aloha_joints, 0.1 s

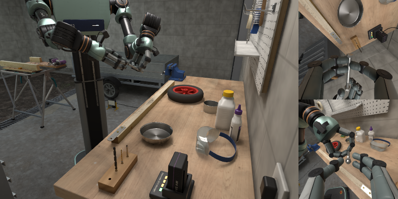R joints 58 -12 41 55 -92 29, 644 87 1230, -10 87 -47, 95 -6 -30, 20, tips 0 -19 145, 12 18 147, -12 17 147. L joints 33 2 94 28 -99 -158, 637 152 1186, 40 -43 -81, 91 28 30, 0, tips 0 11 129, 12 -6 130, -12 -7 130. Torso joints 918. Camera 1409 -112 1390, -86 35 -38, 38 93 0
[0.573, 0.043, 1.636, 0.493, -1.733, -2.750, 0.00, 0.000, 0.011, 0.129, 0.012, -0.006, 0.130, -0.012, -0.007, 0.130, 1.004, -0.208, 0.713, 0.963, -1.601, 0.506, 0.15, 0.000, -0.019, 0.145, 0.012, 0.018, 0.147, -0.012, 0.017, 0.147, 0.918]

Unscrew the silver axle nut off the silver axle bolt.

[0.573, 0.043, 1.637, 0.493, -1.733, -2.750, 0.00, 0.000, -0.003, 0.119, 0.012, 0.006, 0.122, -0.012, 0.007, 0.120, 0.996, -0.208, 0.724, 0.967, -1.598, 0.999, 0.16, 0.000, -0.019, 0.145, 0.012, 0.019, 0.146, -0.012, 0.017, 0.147, 0.918]
